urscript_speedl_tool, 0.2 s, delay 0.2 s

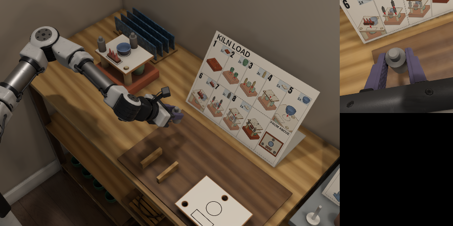R 9 1004 844, 63 64 44, 58 0 -82, 29. Base. Camera 1154, -1 77 64, 100 1 0

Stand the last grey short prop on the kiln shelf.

speedl(in_tool([0.019, -0.233, -0.031, 0.03, 0.01, -0.03]), a=5)
rq_move(202)
set_base([0.000, 0.000, 0.00])
